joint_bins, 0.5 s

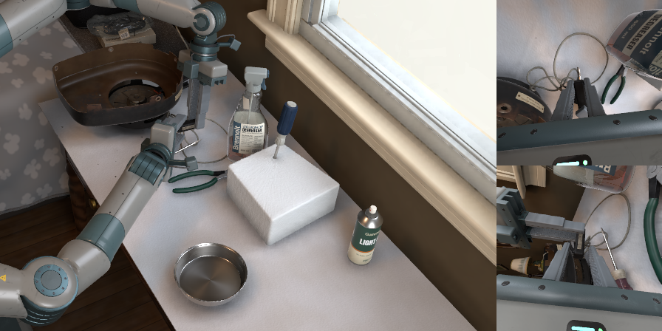R joints 66 -20 -85 65 -97 20 -110, 499 518 77, 0 96 -29, 0 -29 -96, 40. L joints 105 78 -107 88 110 -85 -117, 527 560 70, 0 -29 -96, 82 -55 17, 20. Torso joints 496. Camera 874 -690 1160, -12 72 -69, 97 23 7

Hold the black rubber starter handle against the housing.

128 128 128 128 128 128 128 0 128 128 128 128 128 128 128 0 128
